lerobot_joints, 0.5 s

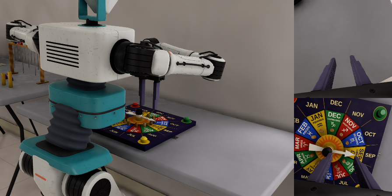R joints 80 24 -80 116 -96 99 90, 352 -52 116, 1 0 -100, 2 -100 0, 60. L joints 112 83 -115 111 91 -87 -86, 377 429 113, 0 0 -100, -92 39 0, 40. Torso joints 294. Base. Camera -773 -906 573, 76 58 -29, 62 -79 4
{"right_j1.pos": 79.8, "right_j2.pos": 23.9, "right_j3.pos": -80.4, "right_j4.pos": 116.4, "right_j5.pos": -96.3, "right_j6.pos": 99.2, "right_j7.pos": 89.9, "right_grip.pos": 47, "left_j1.pos": 112.4, "left_j2.pos": 83.5, "left_j3.pos": -115.2, "left_j4.pos": 111.2, "left_j5.pos": 91.3, "left_j6.pos": -86.6, "left_j7.pos": -85.9, "left_grip.pos": 31, "t1.pos": 293.7, "forward.pos": 0.0, "left.pos": 0.0, "turn_left.pos": 0.0}

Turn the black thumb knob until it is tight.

{"right_j1.pos": 78.9, "right_j2.pos": 46.7, "right_j3.pos": -77.3, "right_j4.pos": 126.6, "right_j5.pos": -93.9, "right_j6.pos": 98.6, "right_j7.pos": 61.2, "right_grip.pos": 47, "left_j1.pos": 112.4, "left_j2.pos": 83.5, "left_j3.pos": -115.2, "left_j4.pos": 111.3, "left_j5.pos": 91.3, "left_j6.pos": -86.7, "left_j7.pos": -85.8, "left_grip.pos": 31, "t1.pos": 293.7, "forward.pos": -0.1, "left.pos": 0.0, "turn_left.pos": 0.0}
